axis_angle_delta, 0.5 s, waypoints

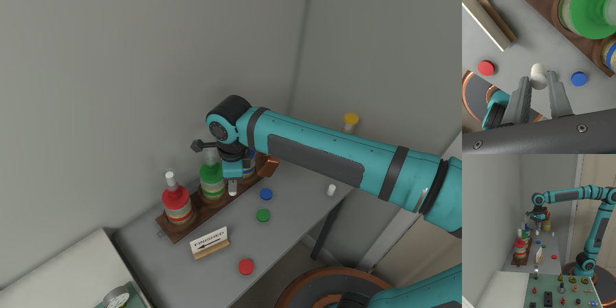R 509 47 977, 0 0 -100, 71 -71 0, 21. Camera 194 389 1595, 46 -50 -73, -75 -67 -2

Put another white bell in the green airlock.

position: 7.4 -1.7 10.4; rotation: 0.20 0.95 0.25 0.1; gripper: 1.9
